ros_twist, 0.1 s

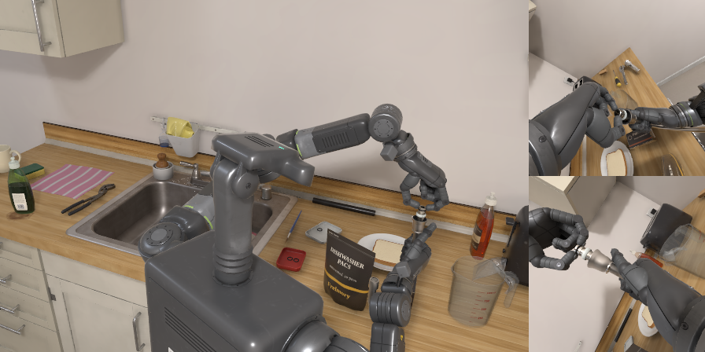R 518 -43 242, 54 80 27, 81 -58 6, 0, tips 64 96 78, 23 43 57, 5 43 52, -12 41 46, -28 38 49. L 499 -91 327, 3 -1 -100, -45 89 -2, 4, tips 17 -33 106, 18 -60 108, 6 -44 67, -10 -41 60, -22 -40 55. Base. Camera -418 -475 865, 64 62 -45, 70 -71 2

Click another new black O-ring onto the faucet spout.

right_twist: {linear: {x: 0.000, y: 0.000, z: 0.000}, angular: {x: 0.00, y: 0.00, z: 0.00}}
right_gripper: {position: 0.000}
right_thumb: {thumb_x: 0.000, thumb_y: 0.000, thumb_z: 0.000}
right_index: {index_x: 0.000, index_y: 0.000, index_z: 0.000}
right_middle: {middle_x: 0.000, middle_y: 0.000, middle_z: 0.000}
right_ring: {ring_x: 0.000, ring_y: 0.000, ring_z: 0.000}
right_little: {little_x: 0.000, little_y: 0.000, little_z: 0.000}
left_twist: {linear: {x: 0.000, y: 0.000, z: 0.000}, angular: {x: 0.00, y: 0.00, z: 0.00}}
left_gripper: {position: 0.001}
left_thumb: {thumb_x: 0.000, thumb_y: 0.000, thumb_z: 0.000}
left_index: {index_x: 0.000, index_y: 0.000, index_z: 0.000}
left_middle: {middle_x: 0.000, middle_y: 0.000, middle_z: 0.000}
left_ring: {ring_x: 0.000, ring_y: 0.000, ring_z: 0.000}
left_little: {little_x: 0.000, little_y: 0.000, little_z: 0.000}
cmd_vel: {linear: {x: 0.000, y: 0.000}, angular: {z: 0.00}}
